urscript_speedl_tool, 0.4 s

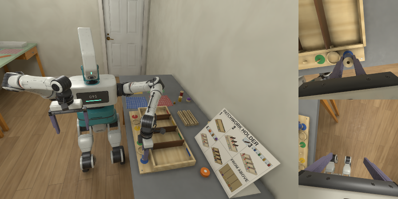R -355 578 586, 0 100 0, -96 0 -28, 128. L 27 755 580, 0 100 0, 21 0 -98, 34. Base. Camera 803, 4 53 84, 100 -7 0

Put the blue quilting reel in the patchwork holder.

speedl(in_tool([0.000, 0.000, 0.000, 0.00, 0.00, 0.00]), a=5) # right
rq_move(0) # right
speedl(in_tool([0.000, 0.000, 0.024, 0.00, 0.00, 0.00]), a=5) # left
rq_move(207) # left
set_base([0.000, 0.000, 0.000])
